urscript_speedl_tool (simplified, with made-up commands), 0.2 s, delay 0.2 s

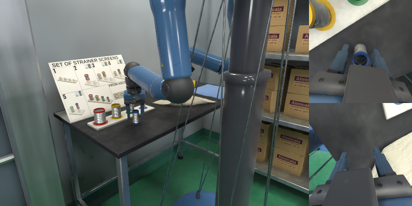R 92 316 1081, -12 99 -1, -53 -6 85, 58. L -100 380 952, -2 98 18, 100 0 8, 54. Base. Camera 1223, -1 32 95, 100 2 0

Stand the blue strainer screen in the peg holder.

right: speedl(in_tool([0.000, 0.000, 0.000, 0.00, 0.00, 0.00]), a=5)
right: rq_move(97)
left: speedl(in_tool([-0.002, 0.003, 0.005, 0.00, 0.00, 0.00]), a=5)
left: rq_move(180)
set_base([0.000, 0.000, 0.00])
